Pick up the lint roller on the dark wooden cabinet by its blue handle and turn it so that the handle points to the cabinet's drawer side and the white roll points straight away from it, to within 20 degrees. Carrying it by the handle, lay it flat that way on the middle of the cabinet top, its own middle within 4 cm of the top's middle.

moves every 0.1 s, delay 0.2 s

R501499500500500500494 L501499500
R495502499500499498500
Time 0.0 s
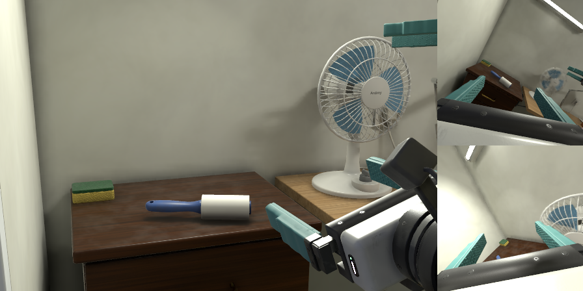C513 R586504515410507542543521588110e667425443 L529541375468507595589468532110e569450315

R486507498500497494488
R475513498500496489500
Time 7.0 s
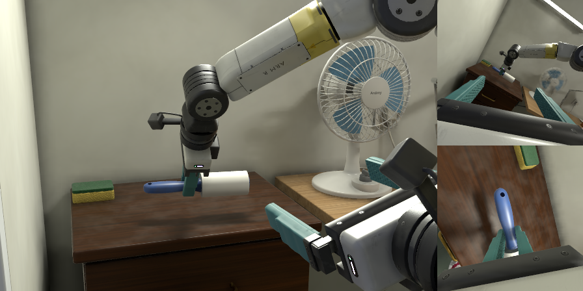C513 R482582502481582555483443580024e574490448 L529541375468507595589468532110e569450315

R499496504499481500500
R500497505499481500500
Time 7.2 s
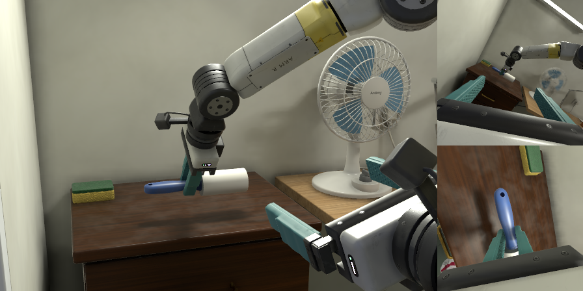C513 R482582502476582553475442578024e576485451 L529541375468507595589468532110e569450315

R500497506500481500500
R500496505500481500500
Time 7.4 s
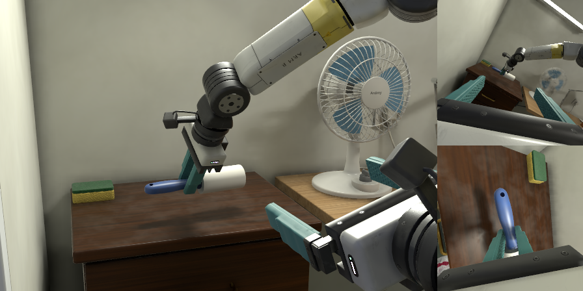C513 R481581503468582549464442573024e579482454 L529541375468507595589468532110e569450315

R500496505500481500500
R501498506500481500500
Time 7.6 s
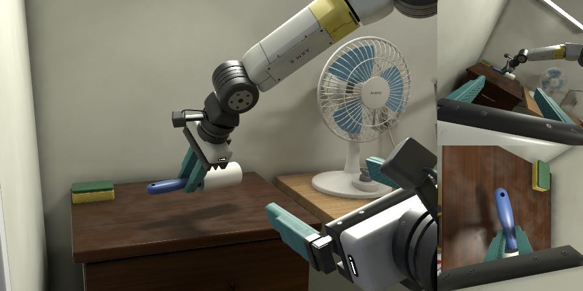C513 R481581505460582542451443566024e582480459 L529541375468507595589468532110e569450315

R501498506500481500500
R501498506499481500500
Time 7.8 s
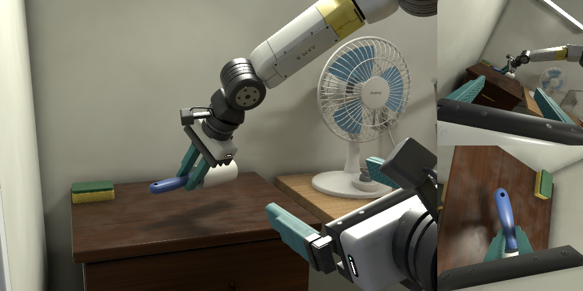C513 R480580506455582536442443558024e586480465 L529541375468507595589468532110e569450315

R502499506499481500500
R502500507500481500500
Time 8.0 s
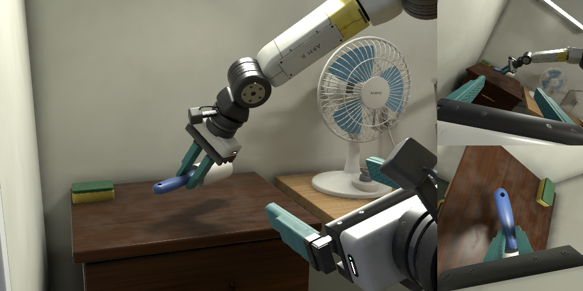C513 R480580507450582529434443549024e590481471 L529541375468507595589468532110e569450315

R501501507500481500500
R501502507500481501500
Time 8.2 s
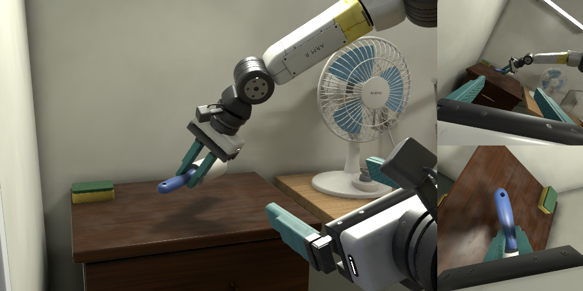C513 R480580508448582523429443542024e594484479 L529541375468507595589468532110e569450315

R502502507500481501500
R502503506500481500500
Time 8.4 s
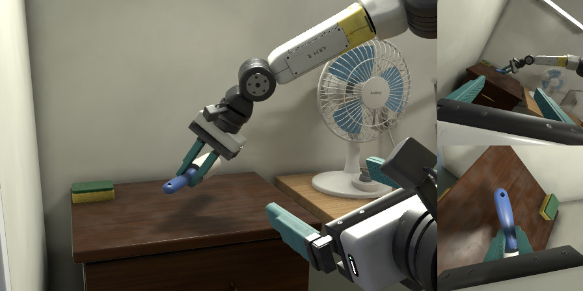C513 R480580509445582515424443531024e598489486 L529541375468507595589468532110e569450315

R502505506500480500500
R502508506500480500500
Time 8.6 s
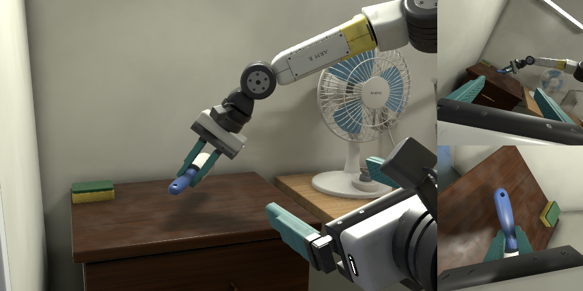C513 R480581511443582505420443517024e601496492 L529541375468507595589468532110e569450315

R502509505500481501500
R502513504501482501500
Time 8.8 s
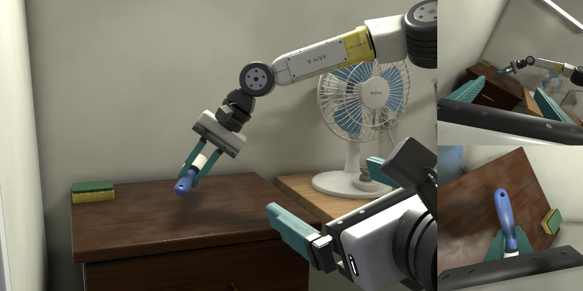C513 R480582513443582496418443505024e603504495 L529541375468507595589468532110e569450315

R503517503501484500500
R502517501501491500500
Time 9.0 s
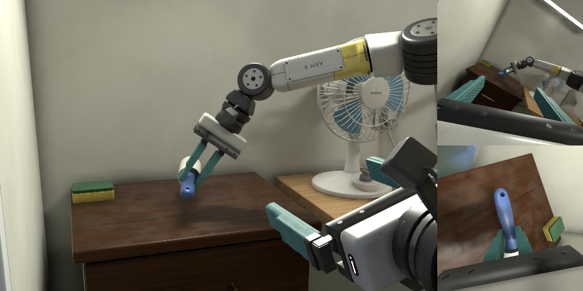C513 R481584514444582488418443494024e602512496 L529541375468507595589468532110e569450315

R502514499
R501508499
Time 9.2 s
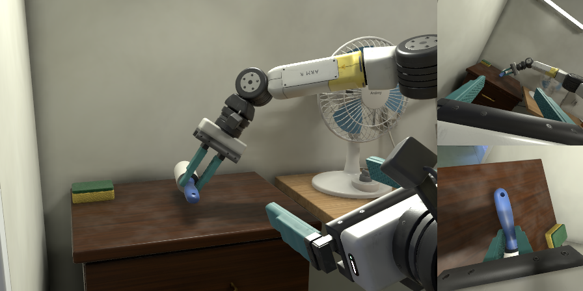C513 R481588515446582481420443483024e599519494 L529541375468507595589468532110e569450315

R501504500
R501501499
